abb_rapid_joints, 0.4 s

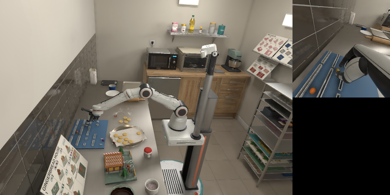R joints -2 55 64 -68 61 114, 872 -116 44, 40 -1 -91, -2 -100 0, 7, tips 22 46 177, 22 87 178, 9 62 106, -14 57 94, -30 55 85. Torso joints 581. Base. Camera 558 1387 1100, -12 -88 -46, -99 11 6
MoveAbsJ [-1.6,55.0,64.1,-67.8,61.0,114.2], vmax, fine, tool0;
g_MoveTo 7.4;
Set_thumb [21.7,45.8,176.6];
Set_index [22.4,87.2,178.2];
Set_middle [8.8,61.7,105.7];
Set_ring [-14.1,57.1,94.1];
Set_little [-30.1,55.3,84.6];
Set_torso [580.6];
Set_base [0.0,0.0,0.0];

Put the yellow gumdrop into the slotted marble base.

MoveAbsJ [-1.6,57.4,62.2,-68.1,60.5,115.1], vmax, fine, tool0;
g_MoveTo 6.8;
Set_thumb [21.5,46.1,176.5];
Set_index [22.2,87.1,178.2];
Set_middle [8.8,61.7,105.8];
Set_ring [-14.2,57.1,94.3];
Set_little [-30.3,55.5,84.1];
Set_base [0.0,0.2,0.0];
